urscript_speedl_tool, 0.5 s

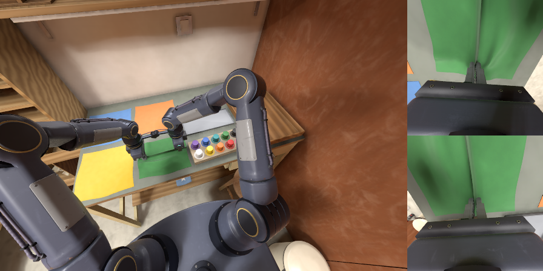R -125 661 417, 0 100 0, -29 0 96, 6. L -295 661 364, 0 100 0, 29 0 -96, 2. Base. Camera 674, 0 80 60, 100 0 0

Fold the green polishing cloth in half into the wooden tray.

speedl(in_tool([0.000, 0.000, -0.002, -0.01, 0.00, 0.00]), a=5) # right
rq_move(252) # right
speedl(in_tool([0.000, 0.000, -0.002, 0.00, 0.00, 0.00]), a=5) # left
rq_move(251) # left
set_base([0.000, 0.000, 0.000])
